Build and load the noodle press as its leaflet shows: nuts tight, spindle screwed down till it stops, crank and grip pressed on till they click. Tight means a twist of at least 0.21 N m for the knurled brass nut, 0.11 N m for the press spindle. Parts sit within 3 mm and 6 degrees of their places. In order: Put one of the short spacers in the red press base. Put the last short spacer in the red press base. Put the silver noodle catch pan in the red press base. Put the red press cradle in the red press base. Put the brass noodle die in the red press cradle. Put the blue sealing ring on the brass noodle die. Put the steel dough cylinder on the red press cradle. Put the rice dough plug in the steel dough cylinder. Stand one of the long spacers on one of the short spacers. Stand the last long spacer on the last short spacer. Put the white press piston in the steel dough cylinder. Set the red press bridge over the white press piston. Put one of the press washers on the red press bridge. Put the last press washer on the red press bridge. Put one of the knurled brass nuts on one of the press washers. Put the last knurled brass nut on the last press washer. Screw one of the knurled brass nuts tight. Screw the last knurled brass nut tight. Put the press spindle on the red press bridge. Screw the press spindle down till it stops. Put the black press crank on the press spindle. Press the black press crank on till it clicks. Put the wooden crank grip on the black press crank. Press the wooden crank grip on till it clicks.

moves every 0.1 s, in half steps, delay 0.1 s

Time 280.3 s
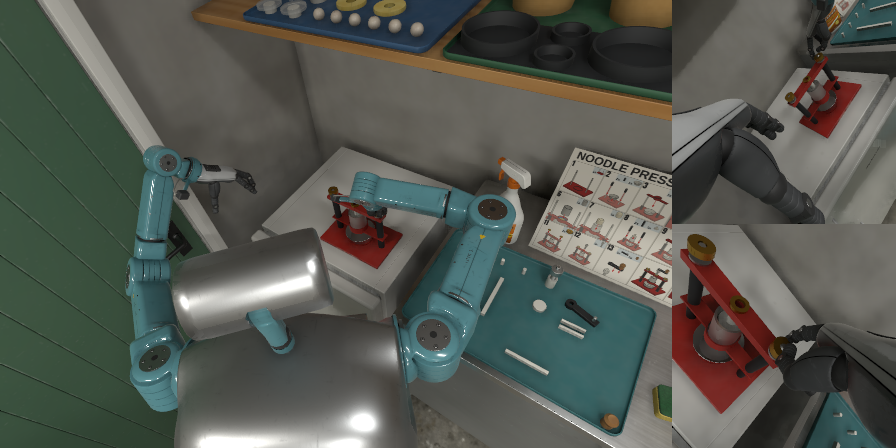C548 R500707429492599485546517587000t533578594i530619617m505540564e558659380 L403674438500600500415500447096t515512623i521394624m504394625e359671378

R498500480i497496502
R492502480i498493503
R485500482i499493503
R478500490i500493503
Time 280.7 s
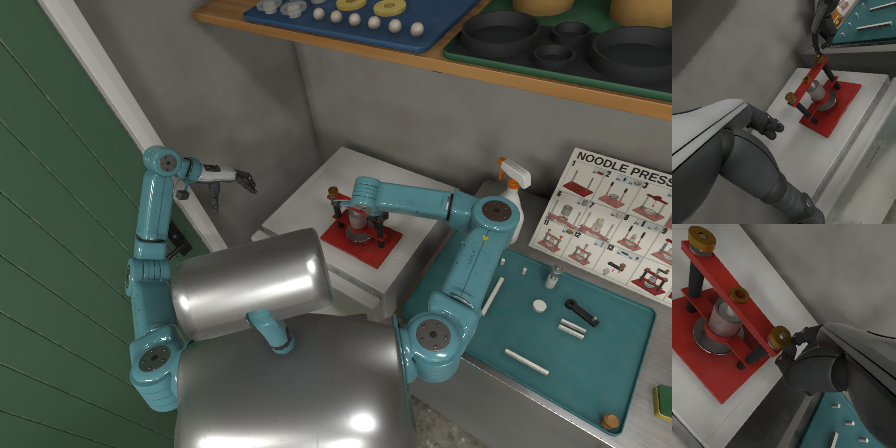C548 R499707425492599485547517587000t533578594i525618617m505540564e558659380 L403674438500600500415500447096t515512623i521394624m504394625e359671378

R473500497i503493503
R473500506i505493503
R474500514i507493503
R478502522i510493503
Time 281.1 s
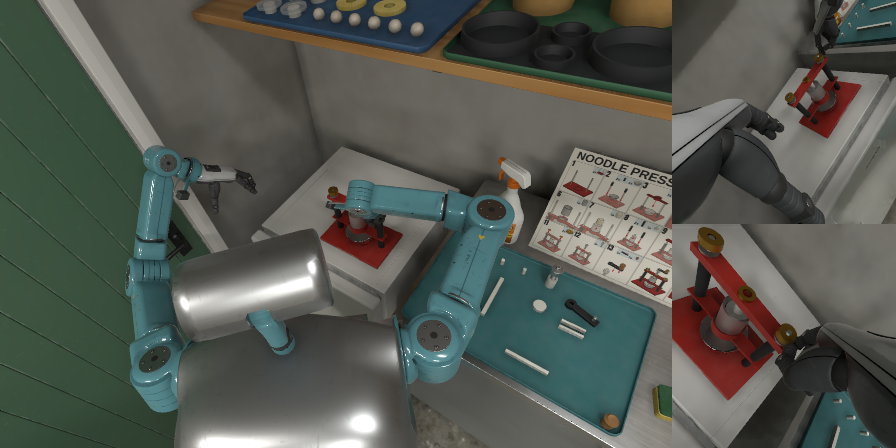C548 R496707424493599485549517586000t533578594i519611620m505540564e554659382 L403673437500600500415500447096t515512623i521394624m504394625e359671378

R481504525i512495502
R492502529i510501500
R506502527i506503499
R514500522i503506499
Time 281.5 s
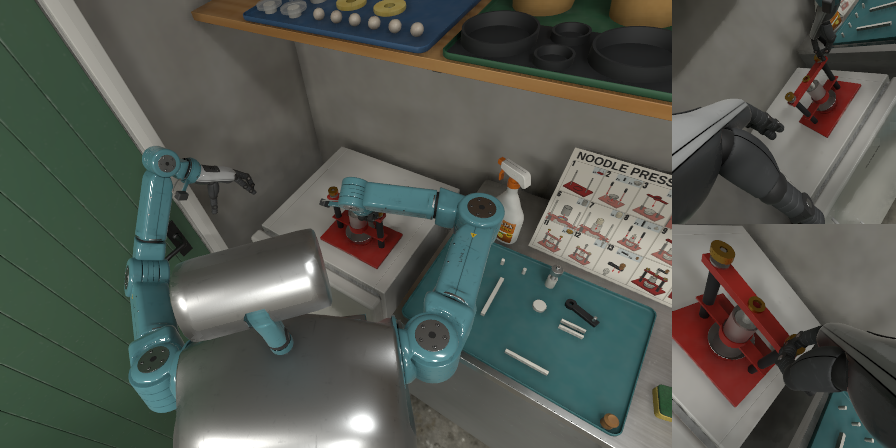C548 R492707428492598485547517587000t533578594i530598625m505540564e552659384 L402674438500600500415500447096t515512623i521394624m504394625e359672378

R519500517i503508498
R525500515i500509498
R529500508i498513496
R530500500i495514496
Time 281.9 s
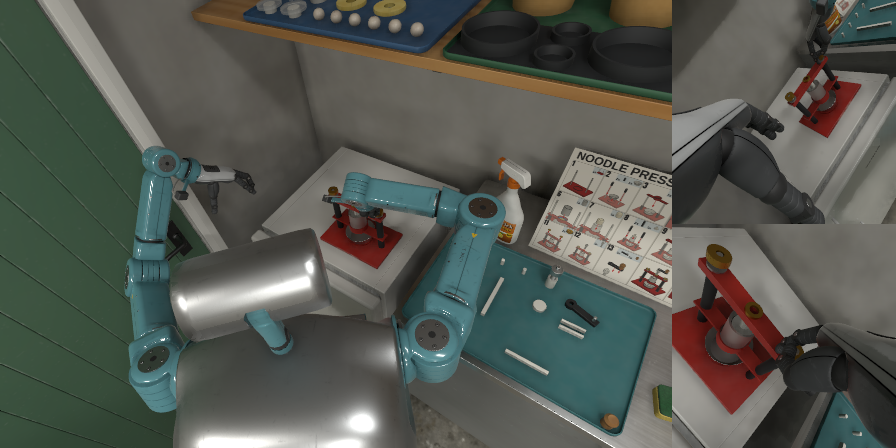C548 R495707431492598484545518588000t533578594i537601624m505540564e554659383 L402674438500600500415500447096t515512623i521394624m504394625e359671378

R530500491i492510497
R525500483i490504499
R513500479i492501500
R503500478i494497502
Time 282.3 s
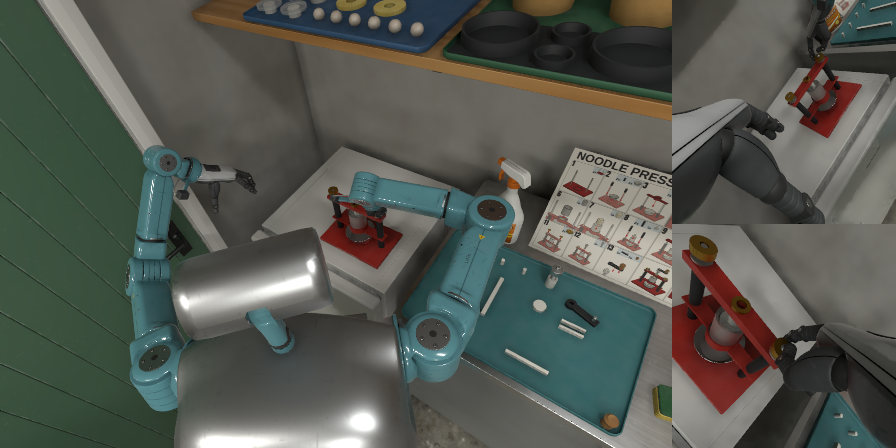C548 R500707429492599485546517587000t533578594i531619617m505540564e557659381 L403674438500600500415500447096t515512623i521394624m504394625e359671378

R497500478i496494503
R490500480i498492504e500494500
R485500482i499492504
R479500488i500491504
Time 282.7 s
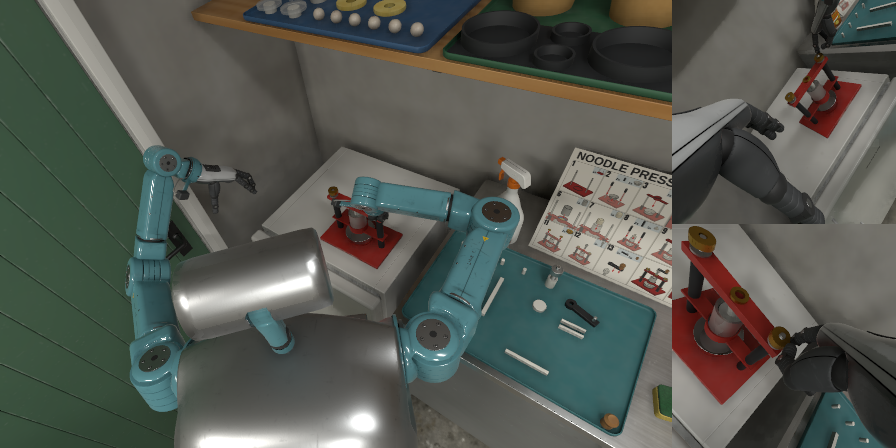C548 R499707425492599485547517587000t533578594i525618618m505540564e558659380 L403674438500600500415500447096t515512623i521394624m504394625e359671378

R472500495i503492503
R468500502i505492503
R462500506i507491503
R461496508i510493503
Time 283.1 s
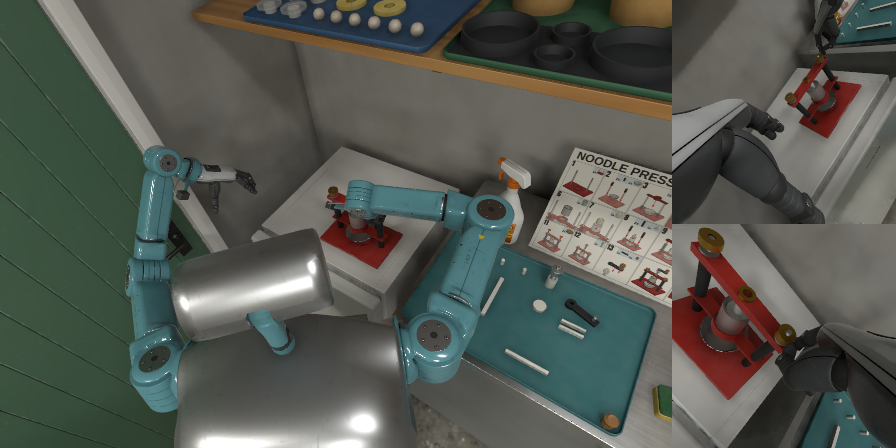C548 R495707424493599485549517586000t533578594i519610621m505540564e554659383 L403673437500600500415500447096t515512623i521394624m504394625e359671378

R463488509i511496501
R482474504i503502499
R496466501i500505498
R501476498
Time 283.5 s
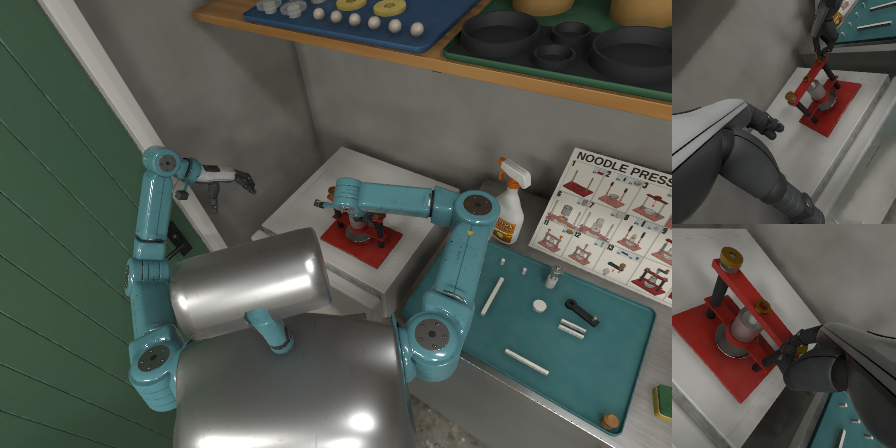C548 R489703425492599485547517587000t533578594i530606622m505540564e550657385 L402674438500600500415500447096t515512623i521394624m504394625e359671378

hold
hold
hold
hold
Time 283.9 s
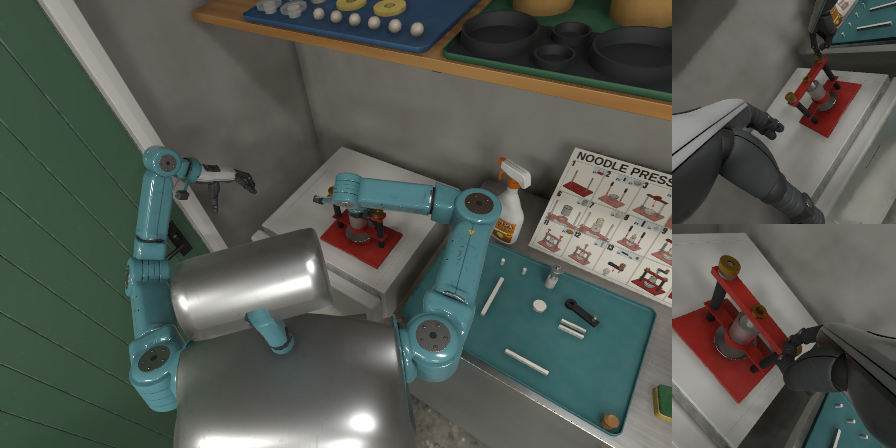C548 R489701425492598485547517587000t533578594i529610621m505540564e550656385 L403674438500600500415500447096t515512623i521394624m504394625e359671378

R498496506
R494492513500498500500
R485492526500496500500
R477496543500496500500
R466500562500494500500e456492519
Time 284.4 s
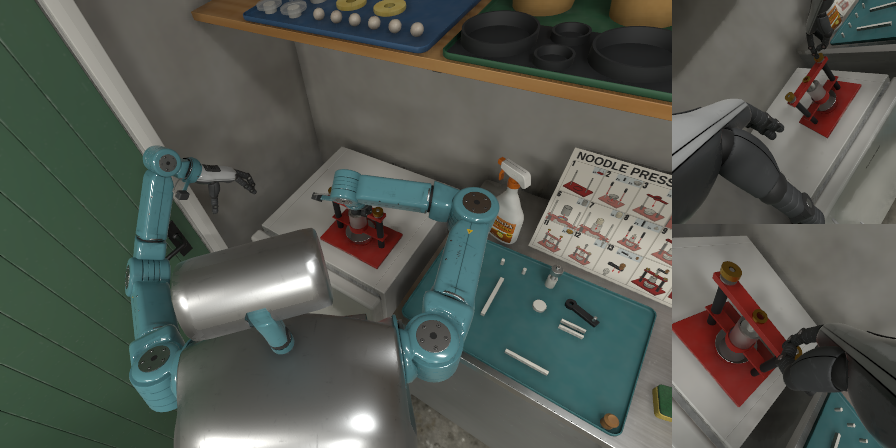C548 R487700429492598484545518588000t533578594i529610621m505540564e546656386 L403674438500600500415500447096t515512623i521394624m504394625e359671378

R457500576502492501500
R452500585502490501500
R451500589502490501500
R455500584502490501500
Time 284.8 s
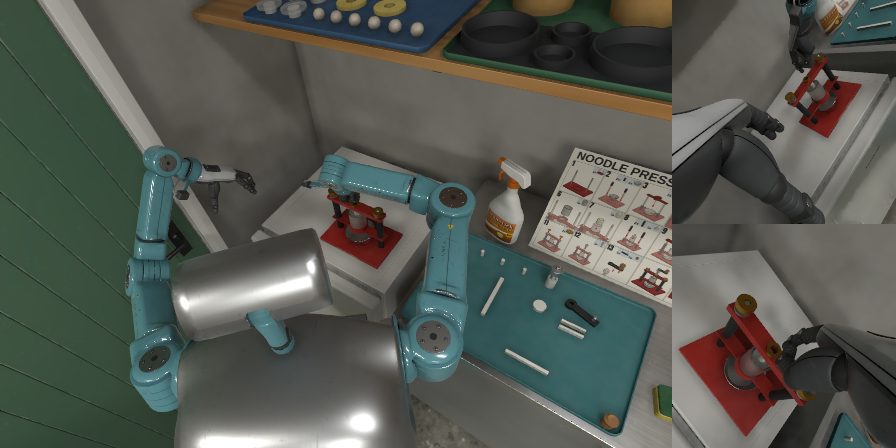C548 R479700445493598483540518590000t533578594i529610621m505540564e532655391 L402674438500600500415500447096t515512623i521394624m504394625e359672378

R461502571502492501500
R472514550504494501500
R483526530
R493534515
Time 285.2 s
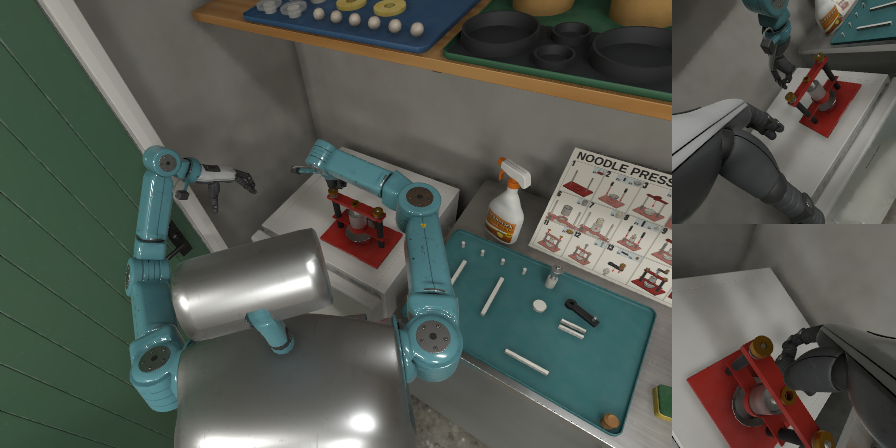C548 R471702457494598483535518592000t533578594i529610621m505540564e519656393 L402674438500600500415500447096t515512623i521394624m504394625e359672378

R497534501
R496522482e515506499
R494508468500500500500
R490500467
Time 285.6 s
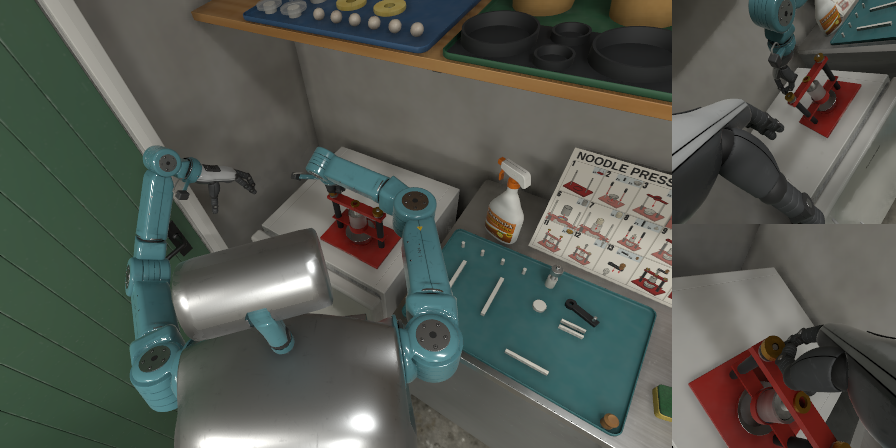C548 R470707456494599484535517592000t533578594i529610621m505540564e521658393 L402674438500600500415500447096t515512623i521394624m504394625e359671378

R486502472
R482502479
R479500482
R473500487
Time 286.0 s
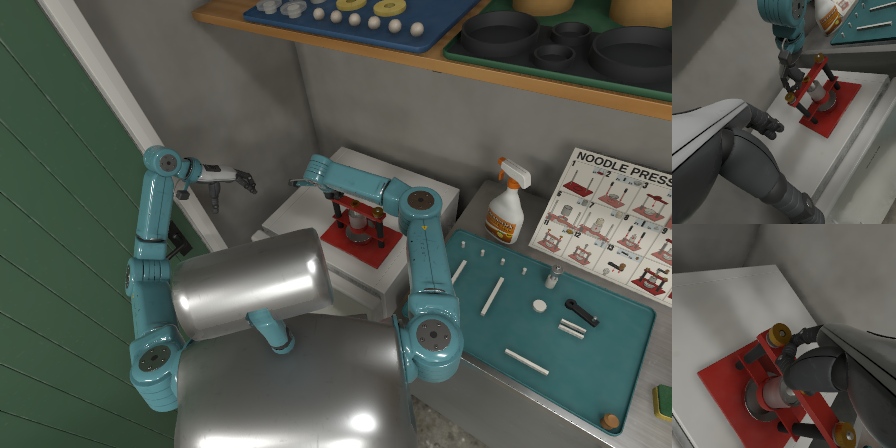C548 R469707451494599484536517592000t533578594i526613620m505540564e522658393 L403674438500600500415500447096t515512623i521394624m504394625e359671378

R470500496i503497502
R470500507i504497502
R474502514i505500500
R482504521i505500500
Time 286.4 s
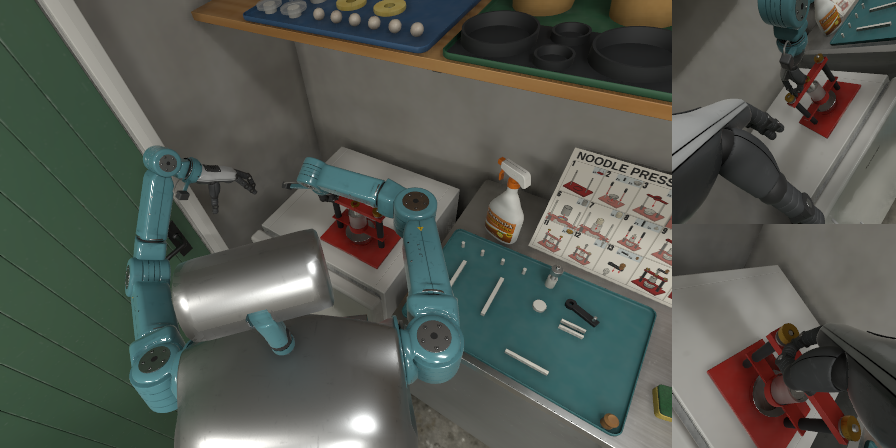C548 R464707450494599485536517592000t533578594i524604624m505540564e517658393 L403673437500600500415500447096t515512623i521394624m504394625e359671378

R492504525i506503499
R502504526i506506498
R508504526i504508497
R516504522i503509497
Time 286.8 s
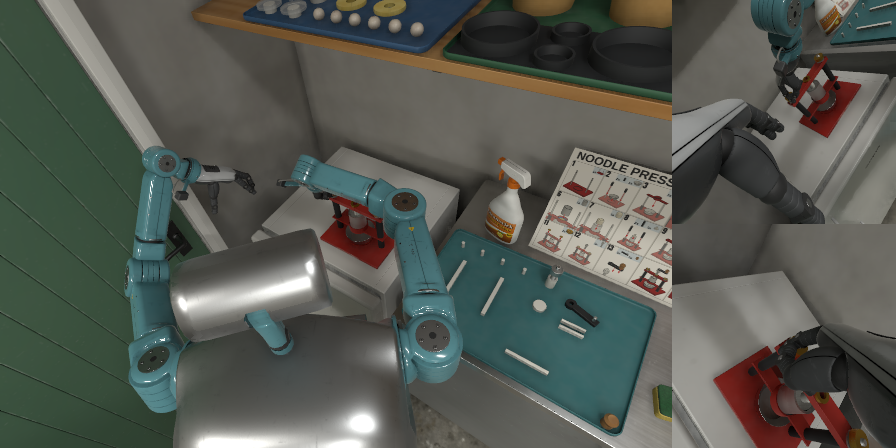C548 R461707454494599484534517592000t533578594i532600625m505540564e513658393 L402674437500600500415500447096t515512623i521394624m504394625e359671378

R521504520i500509497
R525502513i498510497
R530502506i496509497
R530502498i494507497
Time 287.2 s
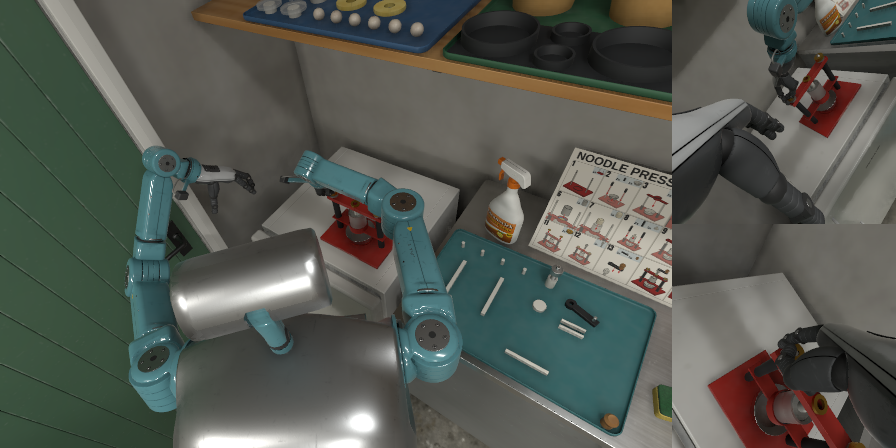C548 R464707457494599484533517593000t533578594i537612620m505540564e515658393 L402674438500600500415500447096t515512623i521394624m504394625e359671378

R526502492i493502499
R514500490i494500500
R506500496i495499501
Ri496498501
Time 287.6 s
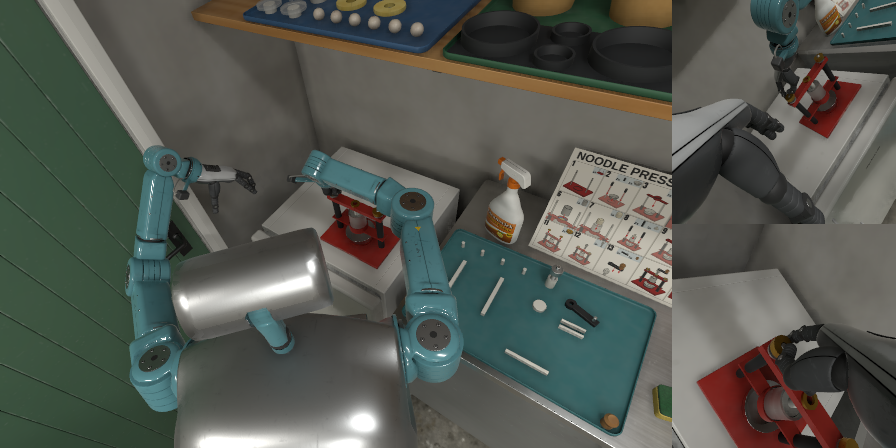C548 R468707456494599484535517592000t533578594i530618617m505540564e519659393 L403674438500600500415500447096t515512623i521394624m504394625e359671378

Ri497496501
Ri499496502
R502500494i500495502
R505500487
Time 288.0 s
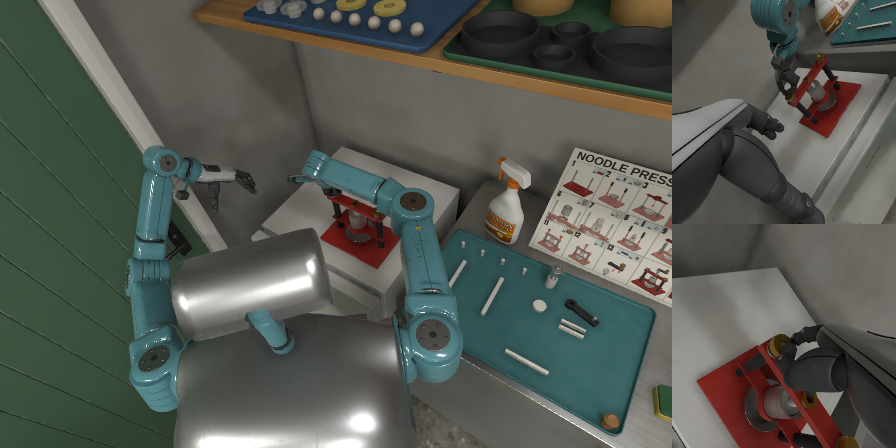C548 R468707456494598484535517592000t533578594i527616618m505540564e519659393 L403674438500600500415500447096t515512623i521394624m504394625e359671378

R504500482i501494503e520494498
R499500478i501493503
R493500477i501492503
R484500478i502491504
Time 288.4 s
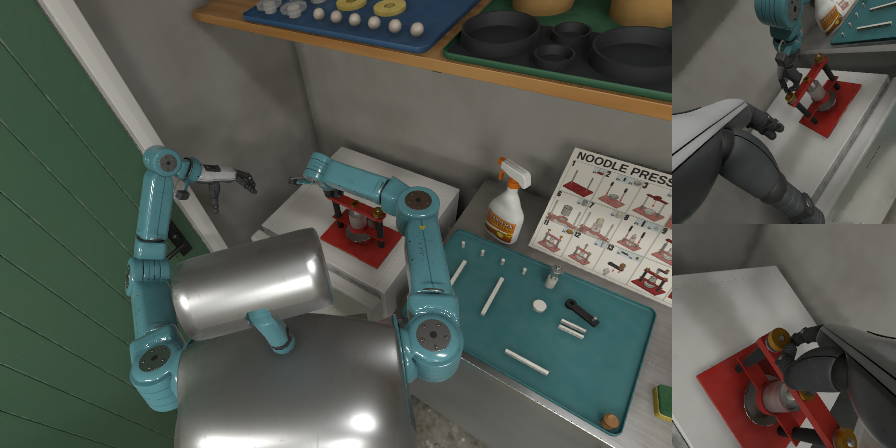C548 R469707453494599484536517592000t533578594i527615619m505540564e522658393 L403674438500600500415500447096t515512623i521394624m504394625e359671378

R478500484i502492503
R473500493i503492503
R470500500i503493502
R471502509i506496502
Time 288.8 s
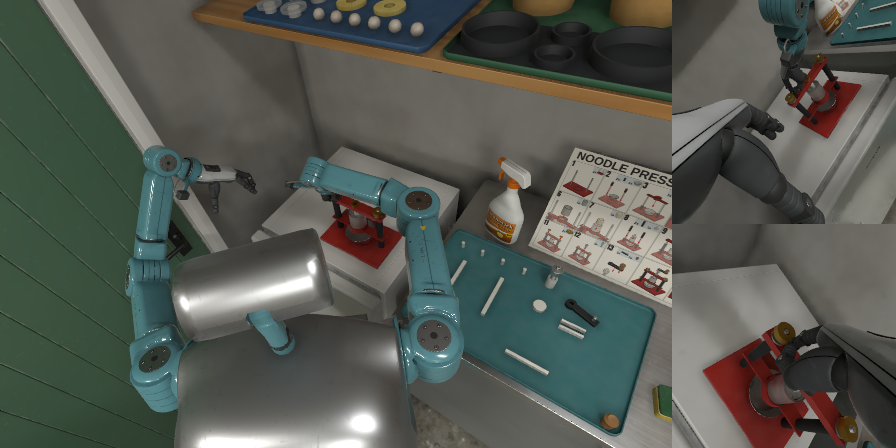C548 R466707450494599484536517592000t533578594i524605623m505540564e519658393 L403673437500600500415500447096t515512623i521394624m504394625e359671378

R482504517
R489504520i505501500
R497504522i504503499
R502504524i502505498
